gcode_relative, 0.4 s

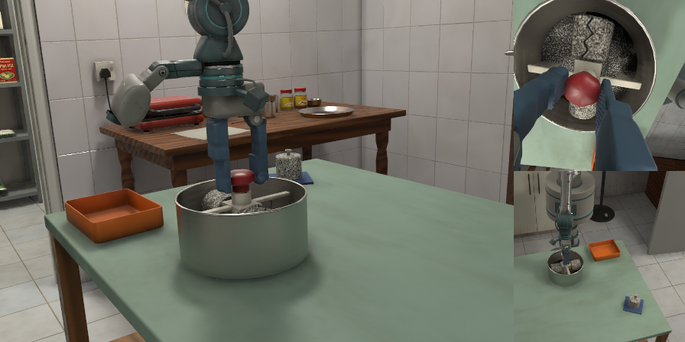R 644 92 896, 0 1 -100, -95 -31 0, 42. Camera 577 -661 1101, 14 96 -24, 99 -16 -5

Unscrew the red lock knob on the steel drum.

G91 G1 X13.0 Y-12.2 Z0.0 A-0.3 B-0.2 C51.6 S26.0
